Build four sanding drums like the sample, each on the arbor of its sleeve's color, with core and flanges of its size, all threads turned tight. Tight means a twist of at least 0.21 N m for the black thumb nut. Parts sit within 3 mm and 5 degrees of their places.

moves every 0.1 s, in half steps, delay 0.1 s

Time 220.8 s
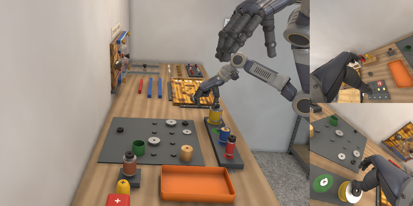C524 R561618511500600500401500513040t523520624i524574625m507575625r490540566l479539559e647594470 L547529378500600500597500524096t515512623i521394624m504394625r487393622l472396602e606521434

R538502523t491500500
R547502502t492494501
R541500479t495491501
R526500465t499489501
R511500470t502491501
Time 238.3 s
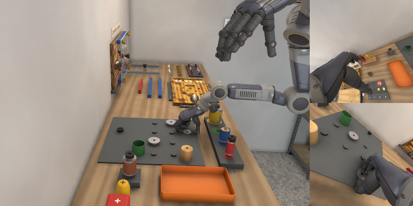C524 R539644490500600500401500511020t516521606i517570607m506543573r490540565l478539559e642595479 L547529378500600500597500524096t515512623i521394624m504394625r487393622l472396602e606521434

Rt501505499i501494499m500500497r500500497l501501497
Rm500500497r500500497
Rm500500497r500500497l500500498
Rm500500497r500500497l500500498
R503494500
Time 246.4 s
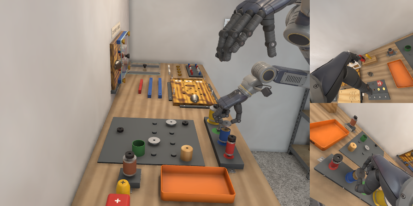C524 R572619467500600500400500494018t517523607i517569608m506544567r490542560l479540554e673584483 L547529378500600500597500524096t515512623i521394624m504394625r487393622l472396602e606521434

R503514500
R503514500
R503514500
R501512498
R503508500
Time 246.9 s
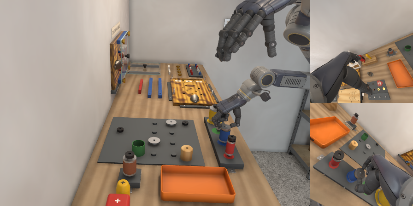C524 R572623467500600500400500494018t517523607i517569608m506544567r490542560l479540554e674583483 L547529378500600500597500524096t515512623i521394624m504394625r487393622l472396602e606521434

R503506500
hold
Rt499503499l500500501
Ri501495500
Rt499504498i501495499m500500499r500500499l500500499
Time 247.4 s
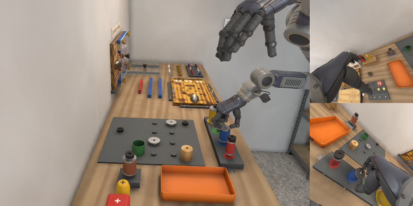C524 R572624467499600500400499494018t517523607i517569607m506544567r490542560l479540554e674583483 L548528378500600500597500524096t515512623i521394624m504394625r487393622l472396602e606521434

Rt500503499i501496500
R503502500t500501500i500499500l500500499
Rt500499500i499501500m500500501r500500501l500500501
R504500498t500498500i499502500m500500501r500500501
R504492498t500496500i500504500
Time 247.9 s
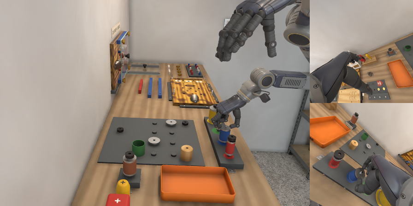C524 R572624467500600500400500494019t517523607i517569607m506544567r490542559l478540554e674583483 L547529378500600500597500524096t515512623i521394624m504394625r487393622l472396602e606521434

R501458498t499495500i499505500
R501428498t499494500i499507500m500499503r500500502l501499502
R503446500m500499505r500498503l501499504
Rm500500505r500498503
Rm500500504r500499503l500499502
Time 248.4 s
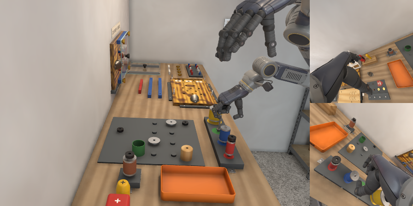C524 R572613467500600500400500494030t516516607i516577607m506543571r490540562l479539557e672585483 L547528378500600500597500524096t515512623i521394624m504394625r487393622l472396602e606521434

Rl500500502
Ri500501501r500500502
Rt501498504i500504506m500500504
Rt503492512i501512514m499505523
Rt500483516i504521516m499528544
Rt497477511i506520510m499552544r500500501
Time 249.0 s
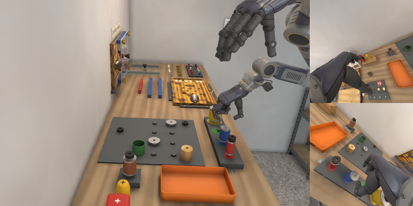C524 R572613467500600500400500494036t517512612i516584615m506543581r490540565l478539559e671585483 L547528378500600500597500524096t515512623i521394624m504394625r487393622l472396602e606521434

Rt499482504i506513502m501555526
Rt499490500i504505500m502534507
Rt500496499m501517500
R503498500
hold
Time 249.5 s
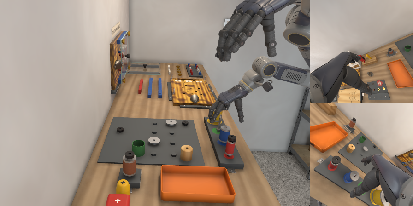C524 R572613467500600500400500494096t516488623i523606624m506603625r490540566l478539559e671585483 L547529378500600500597500524096t515512623i521394624m504394625r487393622l472396602e606521434

R499498504500498500500t499510502i501494501m500493500
R486498517500490500500t500517502i501488501m500488500
R474498535500482500500t500515501m500488500
R459498554500472500500t500510500m500488500
R450498565500466500500t500510500i500494499m500488500
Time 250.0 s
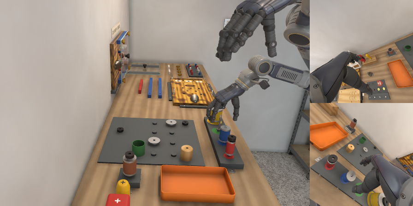C524 R569613471500600500401500486076t515503625i524593627m506595625r490540566l478539559e667587482 L548528378500600500597500524096t515512623i521394624m504394625r487393622l472396602e606521434

R446496569500464500500t500513500i500491499m500488500
R449496569500464500500t500512500i500490500m500488500
R449500569500464500500t500509500i500489500m500489500
R448508566502464501500t500502500i500489500m500495500
R450518565502464501500t500502500i500495500m500496500
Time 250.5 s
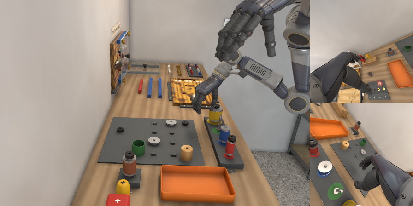C524 R554613490501600500411500455045t515518625i524581626m506577625r490540566l478539559e639596478 L547529378500600500597500524096t515512623i521394624m504394625r487393622l472396602e606521434

R454524563502464501500t500500499
R460526555502468501500t500506499i499498500m500496500r500501499l500500499
R466524545502474501500t500501500i500498500m500499500r500501500l501500500
R477516531500482500500m500501500
R488508518500490500500l500500501
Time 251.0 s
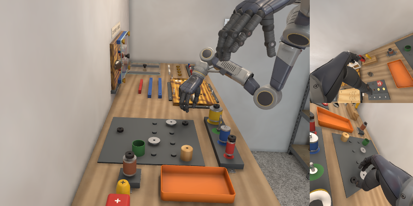C524 R541620506500600500429500430035t515522624i523573626m506572625r490540565l479539559e613594482 L547529378500600500597500524096t515512623i521394624m504394625r487393622l472396602e607521434

R496502507502496501500
R502498501502498501500
R504498498
hold
hold
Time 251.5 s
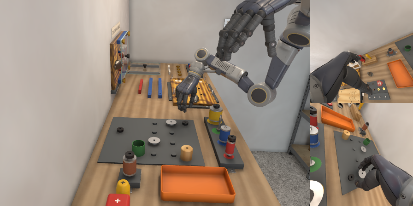C524 R540621508500600500433500426037t515521625i524573626m506573625r490541566l478539560e610593484 L547528378500600500597500524096t515512623i521394624m504394625r487393622l472396602e606521434

R501522498
R501548496
R503564497
R503568497
R501554498
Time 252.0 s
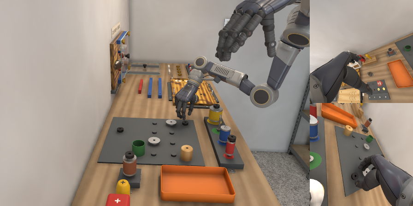C524 R539632508500600499433500426037t515521625i524573626m506573625r490541566l478539560e612593484 L547528378500600500597500524096t515512623i521394624m504394625r487393622l472396602e606521434

R503534497
R504518498
R503508500
hold
R501498498
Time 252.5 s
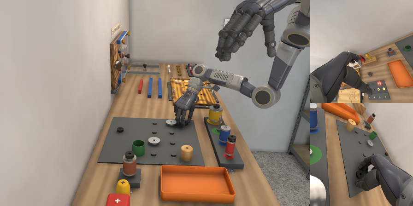C524 R539639508500600500432500426037t515521625i524573626m506573625r490541566l478539560e614594483 L547528378500600500597500524096t515512623i521394624m504394625r487393622l472396602e606521434

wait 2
Rt500505500i500495500m500496500
Rt500506500i500494500m500490500
Ri500494500m500495500
Rt500505500i500494500m500495500
Rt500501500i500499500m500499500
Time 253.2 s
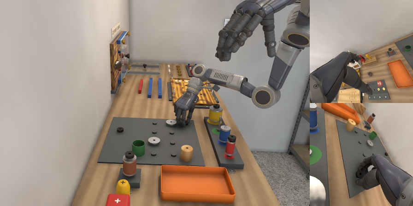C524 R539639508500600500432500426025t515526625i524567626m506566625r490541566l478539560e614594483 L547529378500600500597500524096t515512623i521394624m504394625r487393622l472396602e606521434

Rt500506498i499497499m500496499r500500499l501500499
Rt501512497i499495498m500494498r500500497l501500497
Rt501514496i499493498m500493497
Rr500500497l501500497
Ri499493498m500493497r500500497l501500498
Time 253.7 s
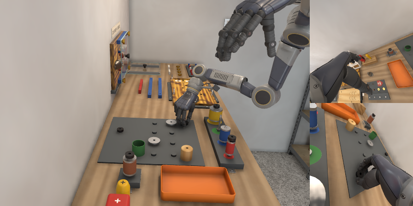C524 R539639508500600500432500426021t515529624i524565625m506564625r490540563l479539557e614594483 L547529378500600500597500524096t515512623i521394624m504394625r487393622l472396602e606521434

Rm500493498l500500498
Rr500500497l500500498
hold
Rr500500497l500501498
R503492500
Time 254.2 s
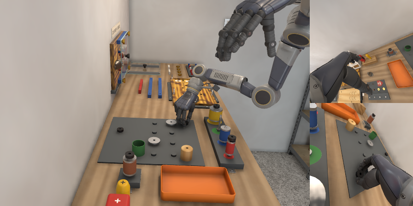C524 R539639508500600500432500426020t515529624i524565625m506564625r490540560l479540554e614594483 L547529378500600500597500524096t515512623i521394624m504394625r487393622l472396602e606521434

R503482500t501511497i499494499m500495498r500501498l500501498
R501464498t501509498i499495499m500496498l500501498
R503448497r499501499
R506426492500496500500r499501499l500501499
R511410486500490500500
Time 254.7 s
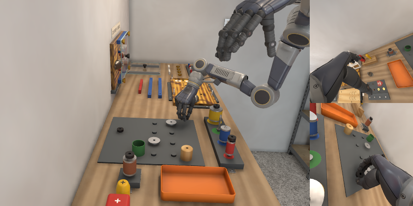C524 R539631508500600500433500426021t515529624i524565625m506564625r490541557l478541551e613594483 L547529378500600500597500524096t515512623i521394624m504394625r487393622l472396602e606521434

R524412471500486500500
R539428452500484500500t501511497i499494498m499494498r500502499
R554454433500484500500t501513497i499493498
R560478423498484499500t501514496
R564492418498484499500m500494498
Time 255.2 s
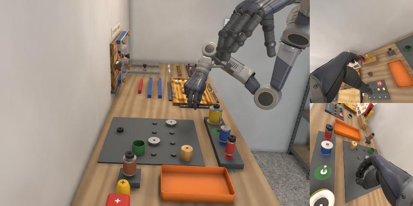C524 R549612496499600500443500418020t515529624i523565625m506564625r490543556l478542551e615594482 L547529378500600500597500524096t515512623i521394624m504394625r487393622l472396602e606521434

R564498418500484500500
R563500420500484500500
R562500421498484499500
R557500428498484499500
R548500438498488499500
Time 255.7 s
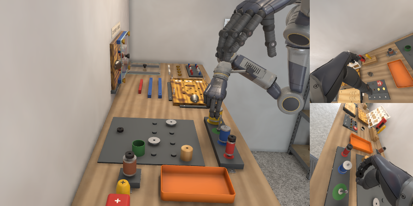C524 R566612474500600500456500410020t515529624i524565625m506564625r490543556l478542551e636596479 L547528378500600500597500524096t515512623i521394624m504394625r487393622l472396602e606521434

R537500455500492500500
R524500471500494500500
R511500486
hold
hold
